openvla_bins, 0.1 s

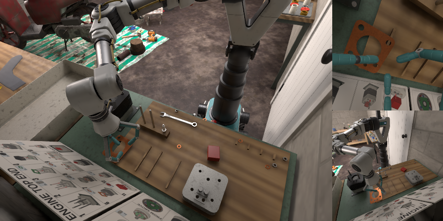R -155 154 699, 23 68 69, 78 29 -55, 40, tips 0 -26 167, 23 13 168, -23 13 168. Base. Camera 662, -7 -62 -78

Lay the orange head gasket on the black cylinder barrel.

128 132 133 128 128 128 58 128 128 128 128 128 128 128 128 128 128 128 128
